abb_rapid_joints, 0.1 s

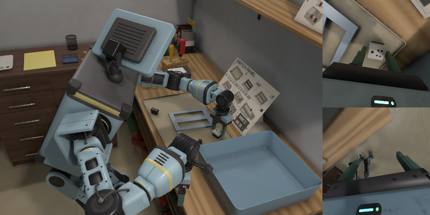R joints 132 72 -92 124 -80 97 -127, 401 -335 193, 0 0 -100, 0 -100 0, 110. L joints 98 24 -68 68 68 -95 82, 622 186 41, 0 0 -100, 68 -73 0, 54. Torso joints 396. Base. Camera 332 -991 1027, -2 81 -59, 100 5 4
T_ROB_R: MoveAbsJ [131.9,72.0,-91.9,124.1,-79.5,97.1,-127.2], vmax, fine, tool0;
T_ROB_R: g_MoveTo 110.0;
T_ROB_L: MoveAbsJ [98.1,23.5,-68.0,67.6,68.1,-95.5,82.5], vmax, fine, tool0;
T_ROB_L: g_MoveTo 53.9;
Set_torso [395.5];
Set_base [0.0,0.0,0.0];

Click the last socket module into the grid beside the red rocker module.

T_ROB_L: MoveAbsJ [97.8,23.5,-68.0,67.5,67.8,-95.1,82.5], vmax, fine, tool0;
Set_base [-0.1,0.0,0.0];
